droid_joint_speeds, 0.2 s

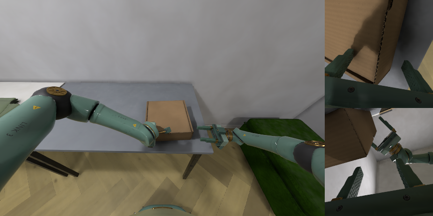R joints 58 43 -105 54 -134 -99 76, 448 -208 109, 4 100 9, -100 3 9, 66. L joints 90 15 -124 105 61 -75 42, 464 54 72, 50 -3 -86, -86 3 -50, 96. Torso joints 379. Base. Head 0 45. Camera 133 0 618, 71 0 -71, 0 -100 0

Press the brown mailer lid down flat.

[0.00, 0.00, 0.00, 0.01, 0.00, 0.01, 0.00, 0.40, 0.01, 0.08, -0.02, 0.06, -0.04, 0.02, -0.01, 0.13, 0.000, 0.000, 0.000, 0.00, 0.00, 0.00]
